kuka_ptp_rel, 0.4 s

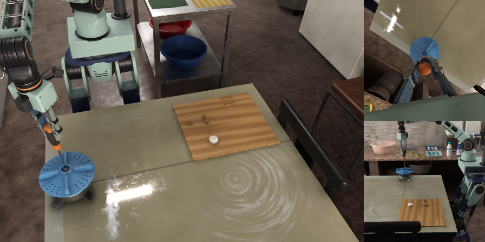R joints 31 51 32 55 -22 82 -145, 631 -161 293, -4 5 -100, 64 77 1, 31. Torso joints 405. Base. Camera 1370 12 1009, -68 20 -71, 26 96 2

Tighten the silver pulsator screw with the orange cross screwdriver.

PTP_REL {A1 -0.09, A2 0.31, A3 -0.94, A4 0.97, A5 0.69, A6 -1.66, A7 4.06}
GRIP(0.0)
